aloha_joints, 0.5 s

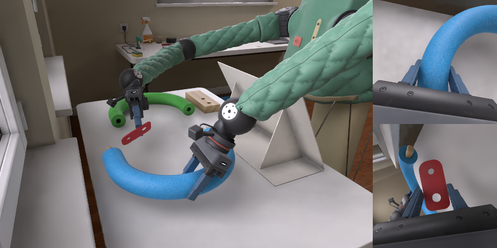R joints 76 15 -83 71 -62 44 41, 916 215 92, 2 84 -54, -8 -54 -84, 53. L joints -48 128 16 103 -114 24 67, 842 531 72, 58 3 -82, 5 -100 0, 56. Torso joints 555. Base. Camera 1001 1052 497, -26 -87 -43, -96 28 0
[-0.843, 2.229, 0.285, 1.791, -1.986, 0.426, 1.161, 0.51, 1.322, 0.269, -1.451, 1.237, -1.078, 0.767, 0.708, 0.48, 0.555, 0.000, 0.000, 0.000]

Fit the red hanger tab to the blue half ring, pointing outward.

[-0.842, 2.228, 0.285, 1.793, -1.985, 0.425, 1.160, 0.43, 1.247, 0.064, -1.333, 0.841, -0.859, 0.699, 0.999, 0.39, 0.555, 0.000, 0.000, 0.000]
